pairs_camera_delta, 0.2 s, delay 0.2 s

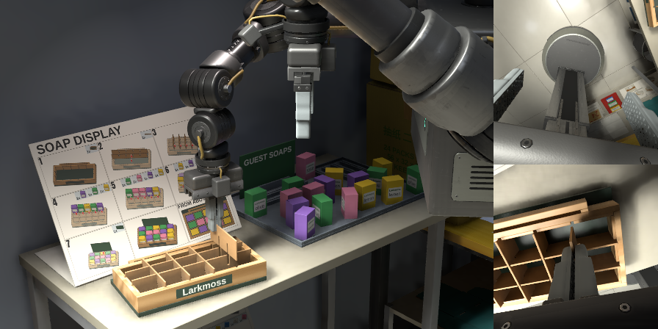R -64 121 1673, 2 93 36, 88 -19 44, 2. L 90 -72 1261, 2 93 36, 11 -36 93, 110. Base. Camera 821, -2 -93 -36

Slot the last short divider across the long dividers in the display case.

R: position x=+0 y=+8 z=+3 grip=-2 | base forward=+0 left=+0 turn_left=+0.0
